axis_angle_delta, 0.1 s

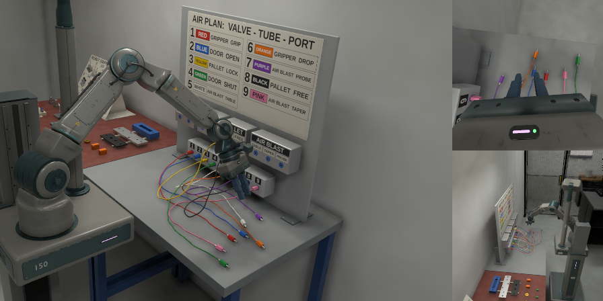R 306 549 997, 49 13 -86, 23 -97 -2, 26. Base. Camera 1134 -387 1686, -65 65 -40, 68 73 8

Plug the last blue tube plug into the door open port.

position: 0.9 -0.5 -3.3; rotation: 0.00 0.00 -1.00 9.5
base: 0.0 0.0 0.0
